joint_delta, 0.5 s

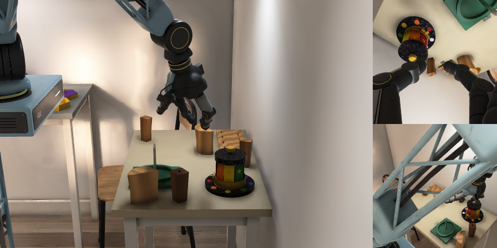R joints 64 40 67 129 135 -25 80, 603 -6 1013, 25 29 -92, -68 73 5, 30, tips 0 -28 175, 30 124 158, 0 26 178, -30 124 157. Torso joints 555. Camera 561 -1280 1462, 1 94 -34, 100 -1 -1

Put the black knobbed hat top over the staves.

R563477554545522499487499t500500500i500501499m500500500r500500500
